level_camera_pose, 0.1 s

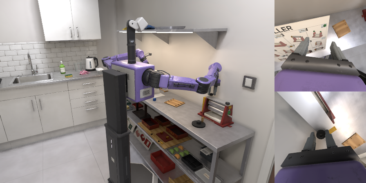R 599 502 1343, 0 100 0, -100 0 4, 34. L 136 396 1798, 58 82 3, 5 0 -100, 72. Base. Camera 691, -1 33 94, 100 2 0
R650626586500600500400500504034 L534599700558582503505500400072 B500500500

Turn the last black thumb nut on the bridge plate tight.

R648626589500600500400500505033 L534599700557582503505500400072
